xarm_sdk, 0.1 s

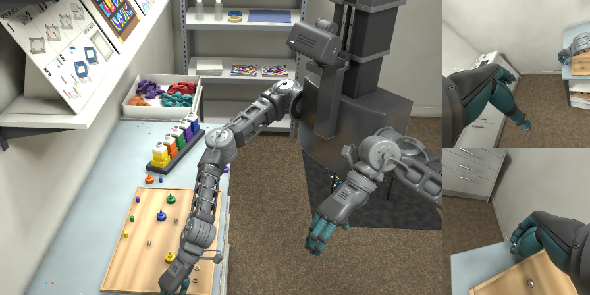R 703 44 27, 0 -1 -100, 99 11 0, 8, tips 15 35 125, 24 57 125, 6 58 126, -10 40 60. L 451 339 378, 1 0 -100, -100 0 -1, 96, tips 15 12 123, 21 -106 124, 4 -106 125, -13 -107 122. Base. Camera 1088 811 1103, -49 -69 -54, -81 58 0
right.set_servo_cartesian([703.4, 44.1, 27.1, 180.0, 0.5, 96.1])
right.set_gripper_position(72)
right.move_thumb(14.9, 34.7, 124.7)
right.move_index(23.9, 57.5, 125.5)
right.move_middle(6.0, 58.2, 126.2)
right.move_ring(-9.8, 40.4, 60.4)
left.set_servo_cartesian([451.2, 339.1, 377.8, -179.6, 0.0, -89.9])
left.set_gripper_position(850)
left.move_thumb(15.0, 12.0, 123.1)
left.move_index(21.1, -105.7, 124.2)
left.move_middle(4.0, -106.2, 125.3)
left.move_ring(-12.6, -106.9, 121.5)
base.move(0.0, 0.0, 0.0)

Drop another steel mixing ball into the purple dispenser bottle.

right.set_servo_cartesian([704.6, 45.0, 77.1, 179.8, 0.0, 96.1])
right.set_gripper_position(0)
right.move_thumb(15.6, 45.4, 121.7)
right.move_index(23.2, 53.8, 124.1)
right.move_middle(5.7, 52.0, 123.8)
right.move_ring(-9.8, 41.4, 57.4)
left.set_servo_cartesian([451.5, 339.1, 378.0, -179.6, 0.0, -89.9])
base.move(0.1, -0.2, 0.0)
